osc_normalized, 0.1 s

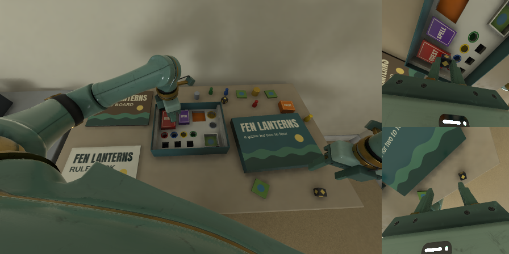R 384 -291 134, 1 0 -100, 1 -100 0, 60. L 425 221 92, 1 0 -100, -75 -67 -1, 24. Base. Camera 129 25 564, 49 20 -85, 37 -93 0

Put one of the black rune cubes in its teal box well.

[0.000, 0.000, 0.000, 0.000, 0.000, 0.000, -0.10, -0.157, -0.010, -0.040, -0.005, -0.001, -0.130, 1.00, 0.000, 0.000, 0.000]
